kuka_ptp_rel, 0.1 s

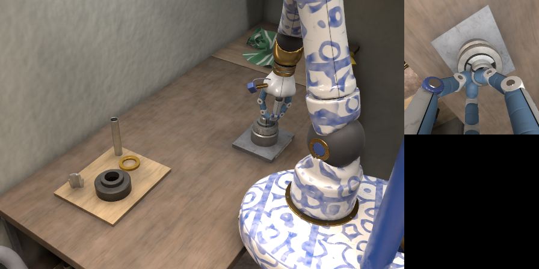R joints 30 18 -36 131 26 37 -11, 238 -291 99, 9 2 -100, 27 -96 0, 3, tips 0 -8 146, 10 6 147, -8 5 146. Torso joints 578. Base. Camera 68 760 817, 27 -75 -60, -94 -35 1

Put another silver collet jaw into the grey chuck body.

PTP_REL {A1 -0.12, A2 -0.17, A3 -0.11, A4 0.02, A5 -0.20, A6 0.11, A7 0.18}
GRIP(0.0)
SET_thumb({thumb_x -1.0, thumb_y -1.0, thumb_z 1.0})
SET_index({index_x 5.0, index_y 3.0, index_z 3.0})
SET_middle({middle_x -2.0, middle_y 0.0, middle_z 1.0})
